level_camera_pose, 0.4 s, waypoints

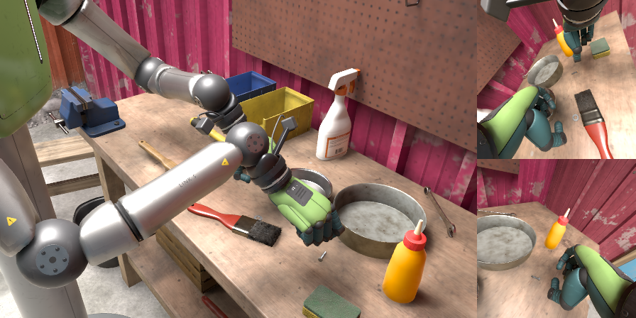R 141 550 570, 18 97 15, 80 -5 -60, 8, tips 17 31 106, 18 64 107, 6 44 74, -10 40 66, -21 39 59. L 42 557 726, -1 100 -7, -97 1 25, 15, tips 17 -26 106, 17 -68 108, 6 -44 74, -10 -40 66, -21 -39 60. Camera 636, 0 56 83, 100 0 0
R535637392518597515580495440008t500500500i500500500m500500500r500500500l500500500 L510639431499600493403501525015t500500500i500500500m500500500r500500500l500500500

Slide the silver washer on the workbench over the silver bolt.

R539645397511599502583492445008m500500501 L510647428502600507408499540015
